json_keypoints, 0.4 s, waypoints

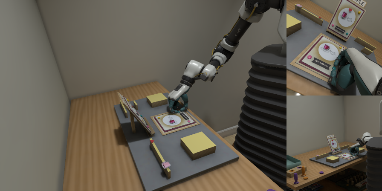R 356 -343 21, 12 17 -98, 91 -41 4, 5, tips 17 32 106, 18 61 108, 6 43 74, -10 40 66, -22 39 59. Base. Camera 917 70 484, -57 -68 -46, -73 68 -9
{"arm": {"points": [342.1, -363.8, 138.3, 344.7, -337.9, 20.5, 367.5, -348.0, 21.5], "thumb": [17.5, 32.4, 106.1], "index": [18.3, 61.2, 108.1], "middle": [6.0, 43.3, 73.9], "ring": [-9.7, 40.0, 65.6], "little": [-21.6, 39.4, 59.1]}, "base": [0.0, 0.0, 0.000]}

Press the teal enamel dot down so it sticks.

{"arm": {"points": [337.0, -363.2, 138.6, 339.6, -337.1, 20.8, 362.6, -347.3, 21.8], "thumb": [17.6, 32.6, 106.0], "index": [17.6, 60.6, 107.9], "middle": [6.0, 43.3, 74.0], "ring": [-9.7, 40.0, 65.8], "little": [-21.6, 39.4, 59.4]}, "base": [0.2, -0.1, 0.000]}
